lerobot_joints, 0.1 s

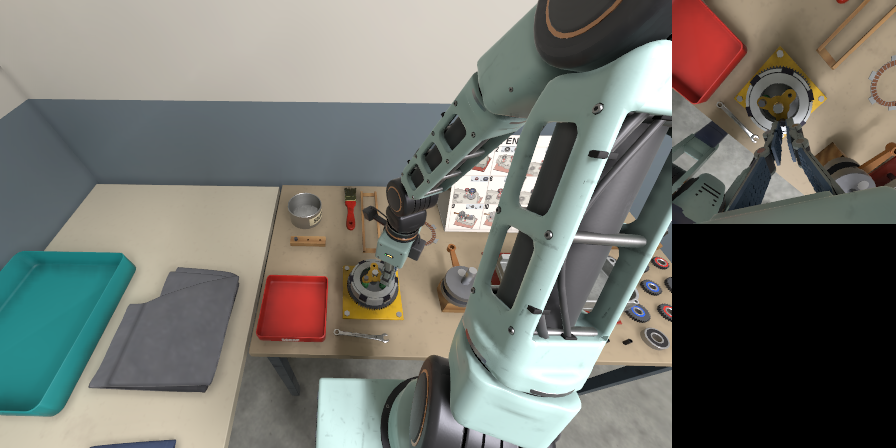R joints 16 24 21 137 -22 22 -37, 353 16 121, 0 0 -100, 87 -50 -1, 9. Torso joints 402. Base. Camera -3 136 753, 63 1 -77, 2 -100 0
{"j1.pos": 16.4, "j2.pos": 23.8, "j3.pos": 20.8, "j4.pos": 137.0, "j5.pos": -21.8, "j6.pos": 22.3, "j7.pos": -37.0, "grip.pos": 7, "t1.pos": 401.9, "forward.pos": 0.0, "left.pos": 0.0, "turn_left.pos": 0.0}

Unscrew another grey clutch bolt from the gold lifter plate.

{"j1.pos": 23.0, "j2.pos": 25.1, "j3.pos": 28.1, "j4.pos": 136.8, "j5.pos": -29.8, "j6.pos": 23.4, "j7.pos": -57.5, "grip.pos": 5, "t1.pos": 401.6, "forward.pos": -0.1, "left.pos": 0.2, "turn_left.pos": 0.0}
